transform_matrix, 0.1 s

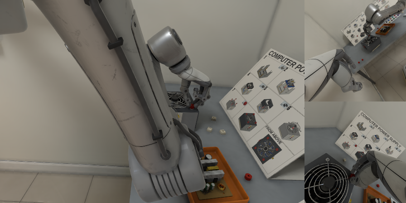R 539 -212 112, 4 -3 -100, 73 -68 5, 8, tips 16 37 134, 26 62 134, 6 60 134, -11 45 64. L 497 256 272, 0 0 -100, -56 83 0, 31, tips 13 -18 134, 16 -84 136, 7 -47 80, -11 -43 71. Base. Camera -1 -447 438, 69 52 -50, 63 -77 7
right matrix: 0.679 0.733 0.040 0.539 0.734 -0.678 -0.029 -0.212 0.006 0.049 -0.999 0.112; gripper: 0.008; thumb: 0.016 0.037 0.134; index: 0.026 0.062 0.134; middle: 0.006 0.060 0.134; ring: -0.011 0.045 0.064
left matrix: -0.828 -0.561 0.000 0.497 -0.561 0.828 -0.002 0.256 0.001 -0.002 -1.000 0.272; gripper: 0.031; thumb: 0.013 -0.018 0.134; index: 0.016 -0.084 0.136; middle: 0.007 -0.047 0.080; ring: -0.011 -0.043 0.071
base: 0.000 0.000 0.000

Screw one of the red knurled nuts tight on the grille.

right matrix: 0.678 0.734 0.038 0.539 0.735 -0.677 -0.031 -0.212 0.003 0.049 -0.999 0.110; gripper: 0.012; thumb: 0.016 0.035 0.134; index: 0.026 0.065 0.135; middle: 0.006 0.062 0.134
left matrix: -0.828 -0.561 0.000 0.497 -0.561 0.828 -0.001 0.256 0.001 -0.001 -1.000 0.272; ring: -0.011 -0.044 0.072
